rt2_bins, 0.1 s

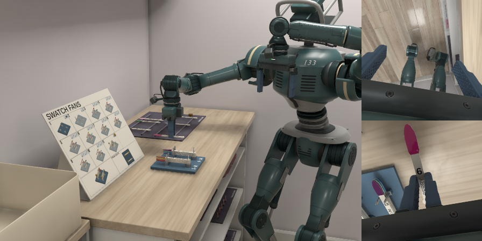R 507 -314 874, 0 0 -100, -89 -46 0, 11. L 459 122 1107, 0 0 -100, 0 -100 0, 110. Base. Camera 1706 894 1399, -69 -67 -26, -70 72 0

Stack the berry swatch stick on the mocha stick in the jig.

0 140 142 129 128 128 128 255 128 128 128 128 128 128 0 128 128 128
